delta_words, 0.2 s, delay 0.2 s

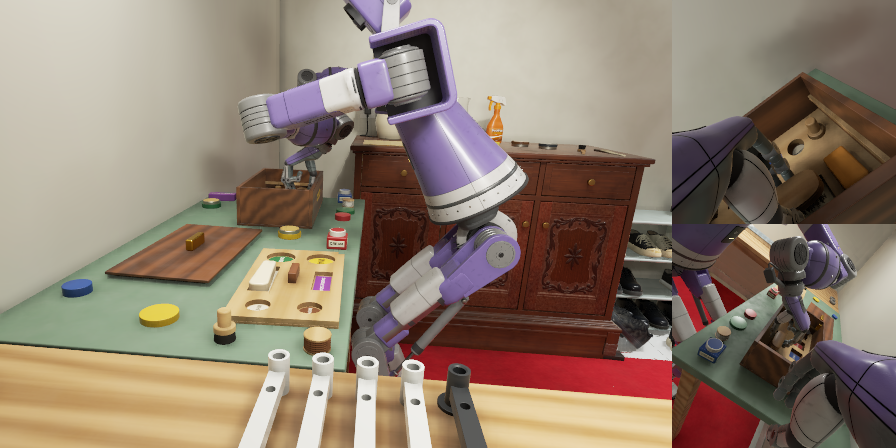R -99 139 1531, 0 100 0, -9 0 -100, 26, tips 15 26 124, 24 67 126, 6 67 125, -10 40 66. L -99 253 1271, -2 100 2, 99 2 -10, 28, tips 14 -17 125, 21 -61 126, 3 -60 125, -10 -40 66. Base. Camera 1072, 1 27 96, 100 -4 0

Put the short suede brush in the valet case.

R right 0t500499500i500500500m500500500r500500500 L left 1 down 11 tipaway 0 close 15t500495500i500502499m500503499r500500500 B500500500
